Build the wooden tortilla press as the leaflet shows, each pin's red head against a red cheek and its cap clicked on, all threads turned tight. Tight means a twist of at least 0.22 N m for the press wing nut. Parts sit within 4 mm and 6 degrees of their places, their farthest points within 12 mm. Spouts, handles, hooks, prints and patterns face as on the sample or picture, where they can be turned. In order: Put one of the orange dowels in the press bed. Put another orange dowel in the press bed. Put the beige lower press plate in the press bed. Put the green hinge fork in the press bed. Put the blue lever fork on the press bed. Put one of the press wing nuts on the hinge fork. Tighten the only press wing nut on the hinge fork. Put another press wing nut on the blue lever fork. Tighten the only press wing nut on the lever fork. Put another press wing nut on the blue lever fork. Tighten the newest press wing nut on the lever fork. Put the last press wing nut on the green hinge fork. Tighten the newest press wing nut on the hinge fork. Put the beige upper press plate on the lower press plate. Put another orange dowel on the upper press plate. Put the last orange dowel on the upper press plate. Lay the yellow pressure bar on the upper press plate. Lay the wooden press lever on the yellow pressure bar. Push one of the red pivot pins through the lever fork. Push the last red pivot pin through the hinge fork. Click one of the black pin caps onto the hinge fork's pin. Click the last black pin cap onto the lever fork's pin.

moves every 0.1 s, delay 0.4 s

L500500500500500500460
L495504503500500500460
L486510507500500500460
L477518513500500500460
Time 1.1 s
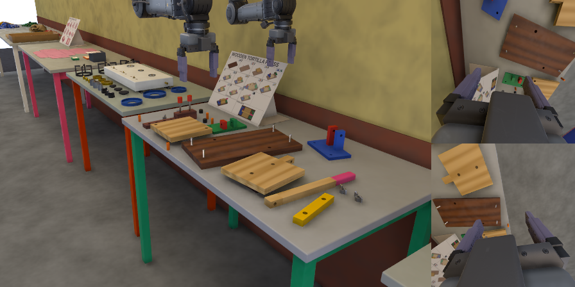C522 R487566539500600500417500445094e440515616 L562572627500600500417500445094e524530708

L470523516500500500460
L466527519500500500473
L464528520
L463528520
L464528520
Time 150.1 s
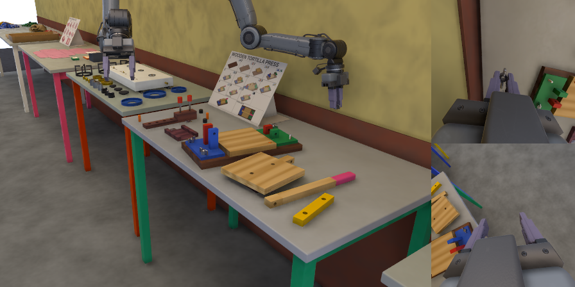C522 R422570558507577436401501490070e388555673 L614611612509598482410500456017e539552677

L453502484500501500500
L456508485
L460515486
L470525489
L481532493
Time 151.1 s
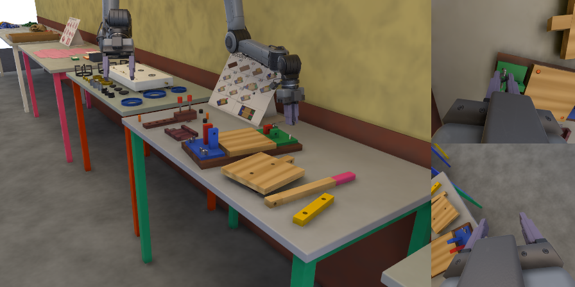C522 R422570558507577436401501490070e388555673 L571623598509598483410500457017e523558686

L500500500
hold
L500501500
L501504500
L501506500
L500505500
L499504499
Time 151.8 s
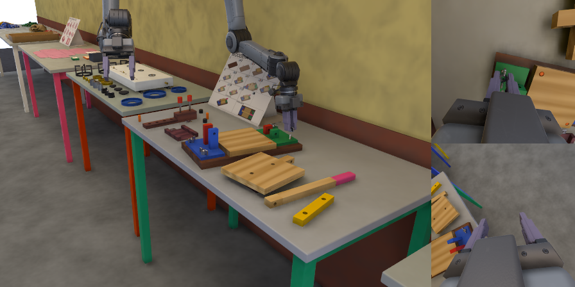C522 R422570558507577436401501490070e388555673 L570628597509598482410500457017e524558686

L500504500
L500504500
L500505500
L500507500
L500508500
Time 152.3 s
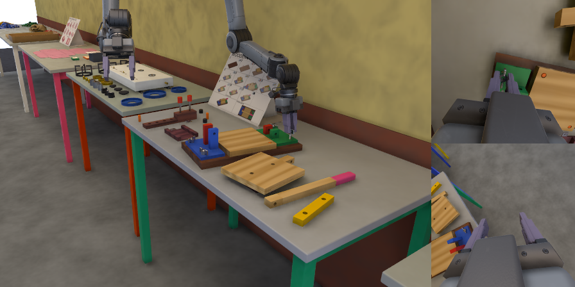C522 R422570558507577436401501490070e388555673 L570630597509598482410500457017e525557685

L500507500
L500503500
hold
hold
hold
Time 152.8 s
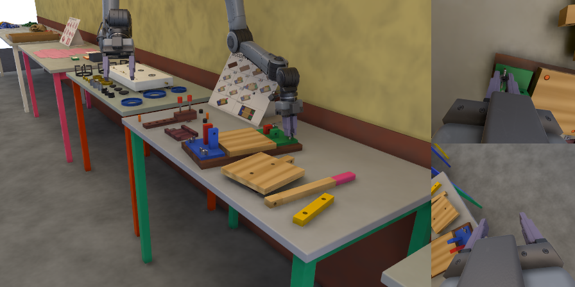C522 R422570558507577436401501490070e388555673 L571634597509598482410500457017e525557685

hold
hold
hold
L501500499500500500529
hold
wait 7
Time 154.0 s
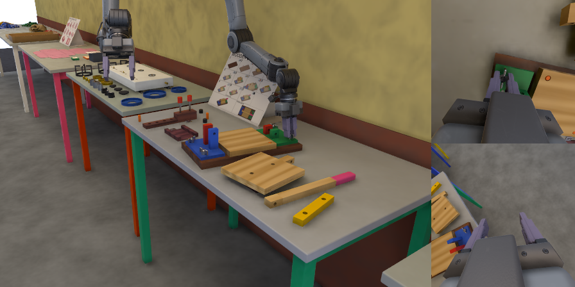C522 R422570558507577436401501490070e388555673 L570635597509598482410500457017e526557684

hold
L500501501503500501500
L502502501507500504500
L504502500510500506500
L505501500512500506500
L501501506509499504500
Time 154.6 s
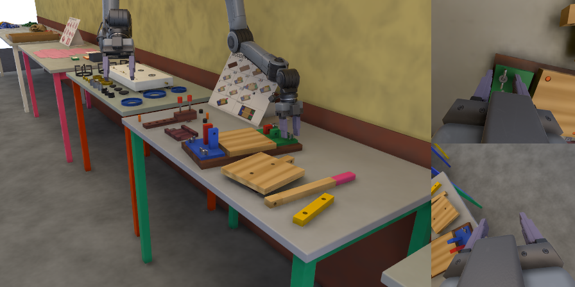C522 R422570558507577436401501490070e388555673 L571635597509598482410500457046e526557684

L496500516504499502500
L497501523
L506501521
L516500513
L521500506
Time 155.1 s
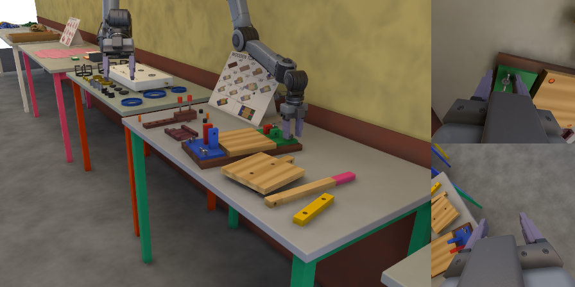C522 R422570557507577436401501490070e388555673 L572635598500600499410500456046e530554675

L522500498
L519499487
L514499479
L511499476
L504499477
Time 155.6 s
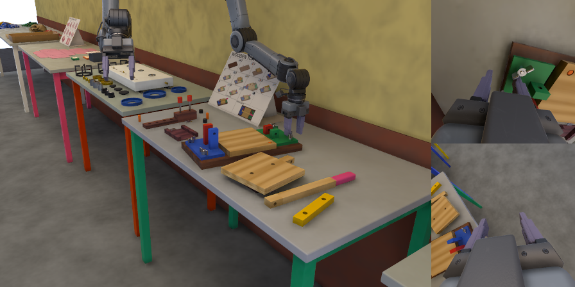C522 R422570557507577436401501490070e388555673 L576636607499600500410499456046e530555680

L494499480
L484500485
L478500492
L478500501
L481501513
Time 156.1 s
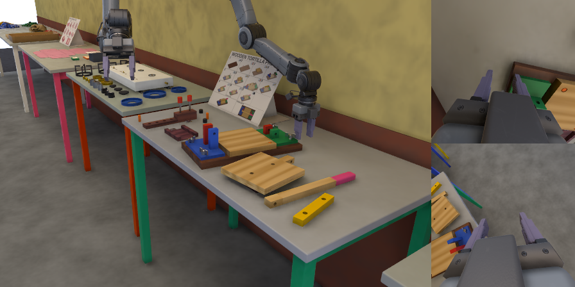C522 R423570557507577436401501490070e388555673 L583636597500600500410500456046e537550669

L486501521
L489501525
L496501524
L507500520
L516500514
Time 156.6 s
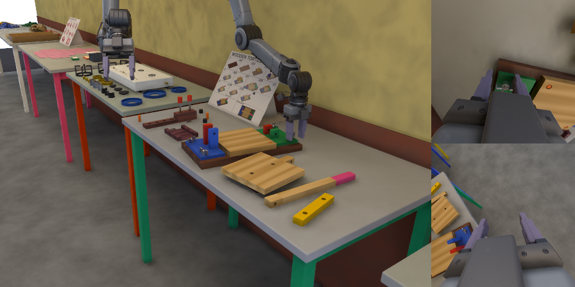C522 R422570557507577436401501490070e388555673 L574635595500600500410500456046e532553671

L522500507
L523500498
L520499487
L514499479
L511499476
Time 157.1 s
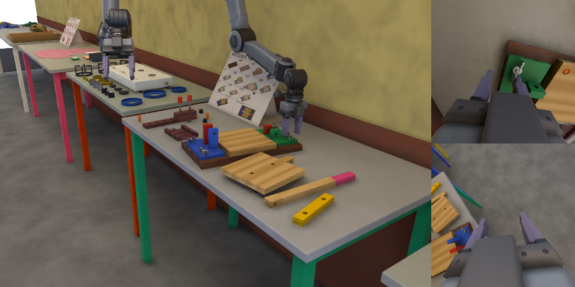C522 R422570557507577436401501490070e388555673 L574636606499600500410499456046e528556680

L504499477
L493499480
L483500485
L478500492
L479500501
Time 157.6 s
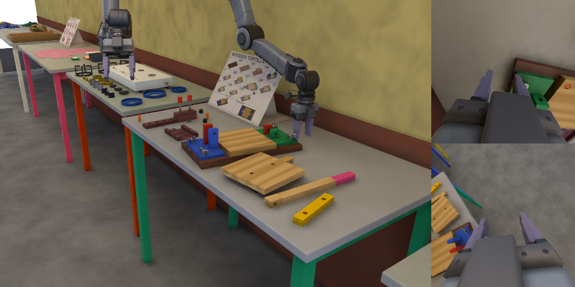C522 R422570558507577436401501490070e388555673 L583636599499600500410500456046e536551671

L481501513
L486501522
L489501525
L496501523
L507500520
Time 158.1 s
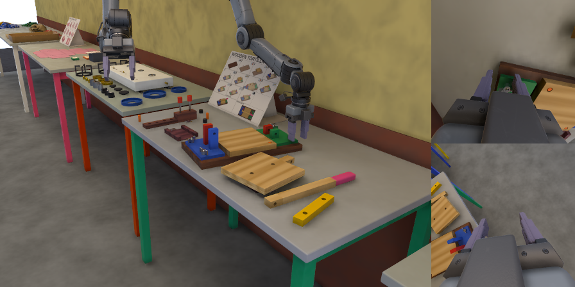C522 R422570557507577436401501490070e388555673 L575635593500600500410500456046e534551668

L516500514
L522500508
L523500498
L519499487
L514499479
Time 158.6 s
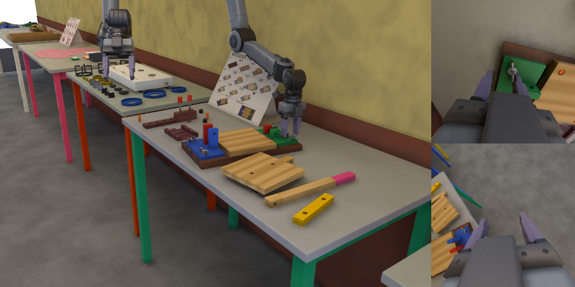C522 R422570557507577436401501490070e388555673 L572636605500600500410499456046e528556680

L511499476
L505499476
L494499480
L483500486
L478500492
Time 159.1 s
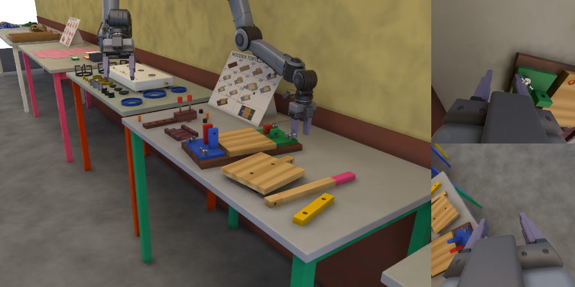C522 R422570558507577436401501490070e388555673 L582636602499600500410499456046e535553674

L478500501
L481500513
L486501522
L489502525
L496501523
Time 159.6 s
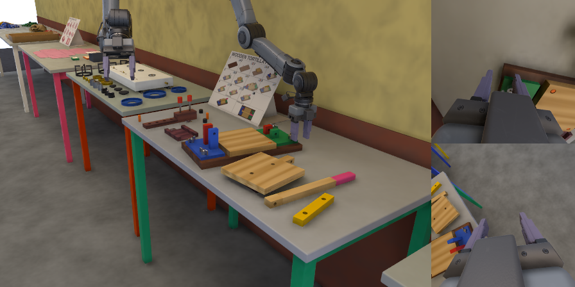C522 R422570558507577436401501490070e388555673 L578636593500600500410500456046e535550667

L507500520
L516500514
L522500508
L523500498
L519499487
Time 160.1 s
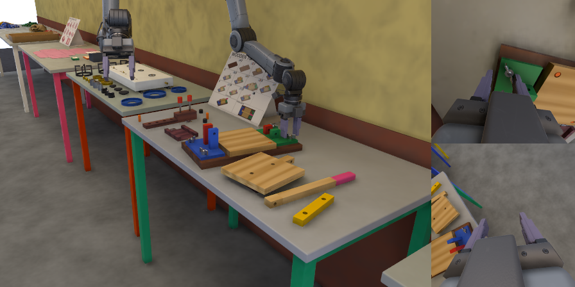C522 R422570558507577436401501490070e388555673 L571636603500600500410500456046e528556678

L514499478
L511499475
L505499477
L494499481
L483500486
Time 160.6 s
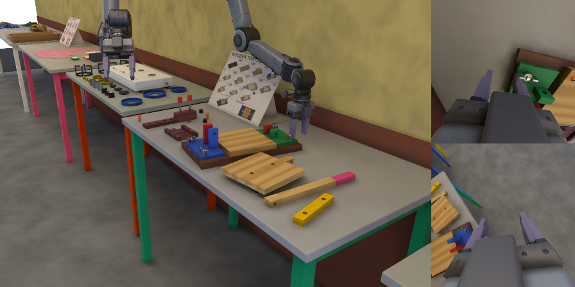C522 R422570558507577436401501490070e388555673 L580636605499600500410499456046e533554676

L478500492
L479500503
L482501516
L486501517
L489502506
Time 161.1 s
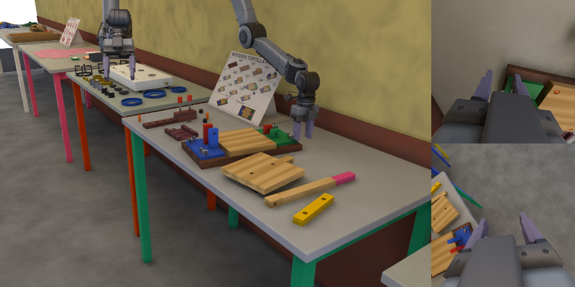C522 R422570558507577436401501490070e388555673 L580636594500600500410500456045e536550666

L493502497
hold
hold
hold
L500500499500500500460
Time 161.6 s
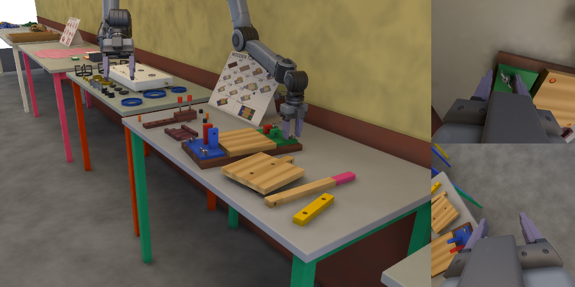C522 R422570558507577436401501490070e388555673 L571636598500600500410500456046e530554673

L500500499500500500460
L500500500500500500460
hold
hold
L500500500500501500467
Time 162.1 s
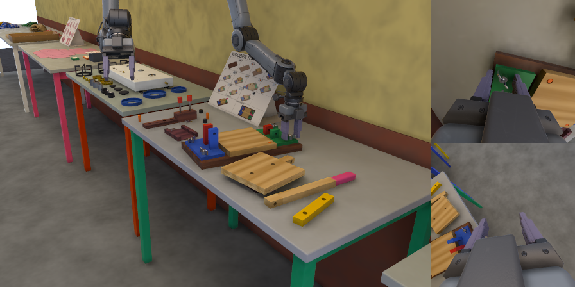C522 R422570558507577436401501490070e388555673 L571636597500600500410500456046e530554673

hold
hold
L500500500500511500500
L501500500500530500500
L501500500500543500500
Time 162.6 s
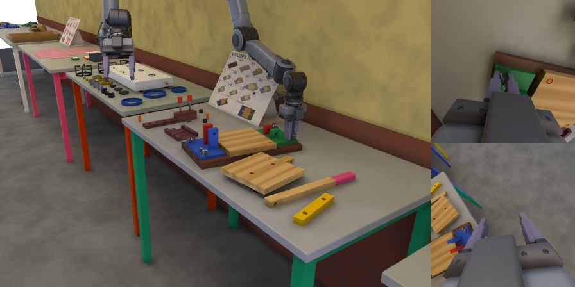C522 R422570558507577436401501490070e388555673 L571636597500600500410500456016e530554673

L501500500500548500500
L501500500500537500500
L501500500500518500500
hold
hold
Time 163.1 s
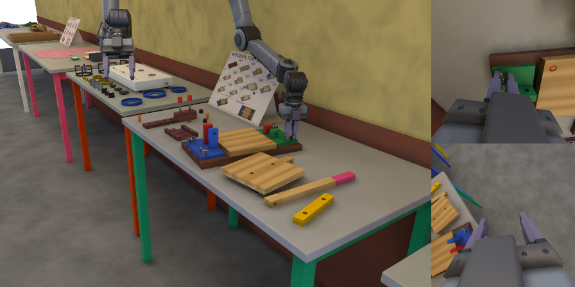C522 R422570558507577436401501490070e388555673 L571636597500600500400500494016e533553673

L501500500500502499514
hold
hold
hold
hold
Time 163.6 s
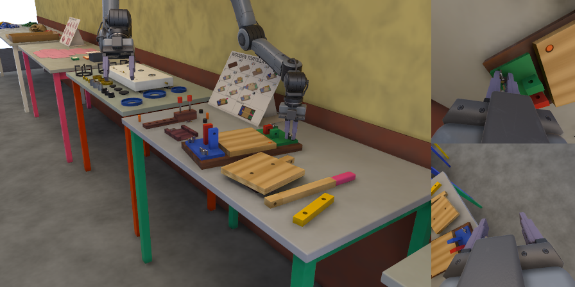C522 R422570558507577436401501490070e388555673 L570636597499600500404499527016e537552673

hold
R499501501 L500498500
R494503507498500500500 L500488500
R489507515496501500500 L500477500
R482512524494502499500 L499467501
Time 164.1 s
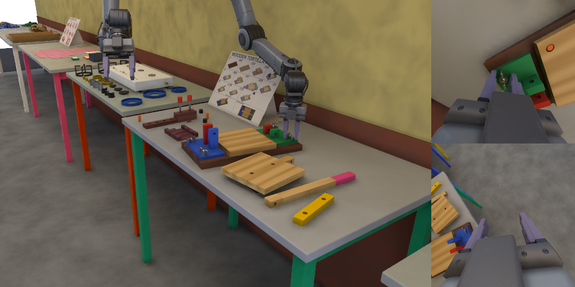C522 R422570558507577436401501490070e388555673 L571636597500600500404500528030e537552673

R478514529492502499500 L497460500500500501500
R475516532492502500500 L491456496498499501500
R474516533491502499500 L481457491496499501500
R474516533491503499500 L467466486494498502500
R474516534491503500500 L458475482492498503500
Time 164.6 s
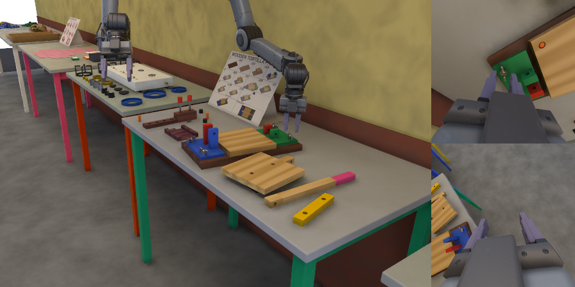C522 R418573564506573432400501491070e384557683 L571626597500600500404500528030e534553675

R474515533491502500500 L454478480490498503500
R475515533491502500500 L454479480490497502500
R476515532491502500500 L455480480490497502500
R478514529492502500500 L455479479490497503500
R482511522494502500500 L455479479490497503500
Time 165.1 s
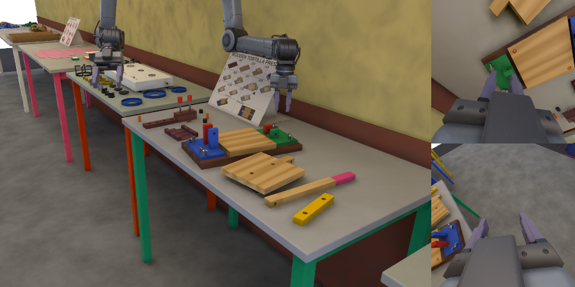C522 R403581582504560420400501496070e373556711 L558606591497599490403500526030e518556674

R488507515496501500500 L455479480490498502500
R494504508 L456479480490498502500
R498501502499500500500 L455479480490498502500
R500500500 L456478479490497502500
L456478479490497502500
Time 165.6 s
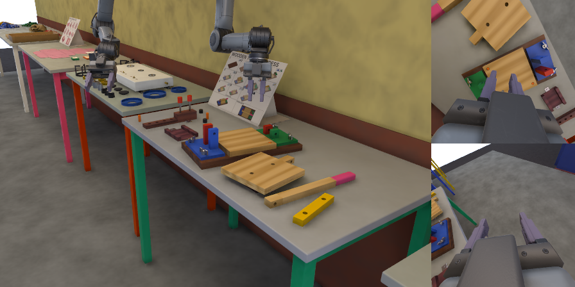C522 R391589599501548412400500499070e365547732 L532594580494596471402500520030e506556678

L455478480489498502500
L455478480489498502500
L457479481490498501500
L460480482491498501500
L468484486493498501500
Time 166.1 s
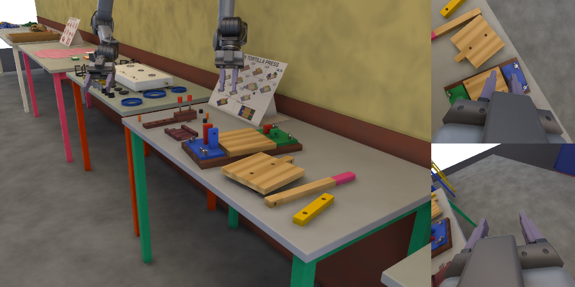C522 R389590601501546411400500499070e364546734 L507582568493588453401500515030e510557680

L478489491495499501500
L488494495497500501500
hold
hold
hold
